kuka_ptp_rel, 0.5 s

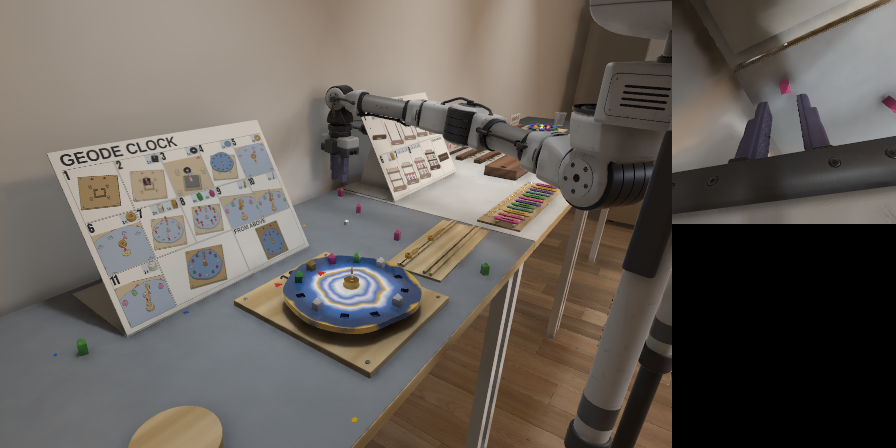R joints 23 93 -86 42 -91 95 -74, 935 -22 61, -1 0 -100, -100 -5 1, 28. Torso joints 601. Base. Camera -14 777 426, 71 -59 -38, -64 -77 1

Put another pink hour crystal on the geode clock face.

PTP_REL {A1 -0.56, A2 0.09, A3 -1.51, A4 0.56, A5 -1.50, A6 -0.08, A7 0.45}
